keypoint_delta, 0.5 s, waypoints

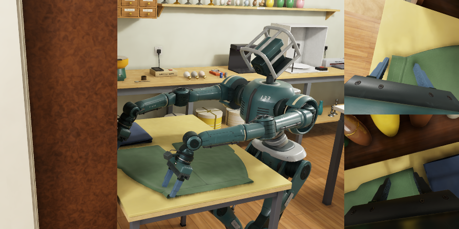R -247 723 1609, -41 89 -19, -39 1 92, 61. L 23 728 1277, -37 92 -14, -40 -3 92, 67. Base. Camera 1554, 2 32 95, 100 -5 0

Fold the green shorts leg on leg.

R499509500 L500509500
